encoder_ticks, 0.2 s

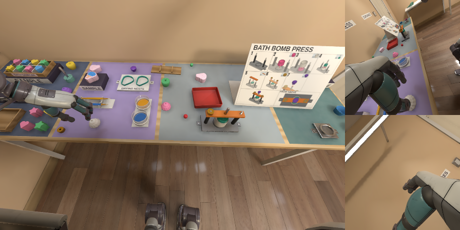R joints 40 51 45 133 73 -62 91, 528 -435 654, 63 78 5, 76 -62 20, 119, tips 21 -14 152, 30 130 154, 6 130 155. L joints 111 101 -102 125 113 -52 -57, 437 422 120, 1 -1 -100, -38 93 -1, 44, tips 21 -26 153, 34 -90 154, 9 -90 154. Torso joints 466. Base. Head 4 59. Camera 191 5 590, 52 4 -85, 8 -100 0
2499,2631,2556,3564,2876,1343,3086,119,21,-14,152,30,130,154,6,130,155,3310,3197,887,3470,3337,1456,1395,44,21,-26,153,34,-90,154,9,-90,154,466,0,0,2048,2099,2715

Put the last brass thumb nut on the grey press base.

2500,2632,2555,3563,2876,1343,3087,119,21,-14,152,30,130,154,6,130,155,3294,3228,888,3420,3368,1445,1337,43,22,-26,153,34,-90,154,9,-90,154,466,0,0,2048,2099,2715
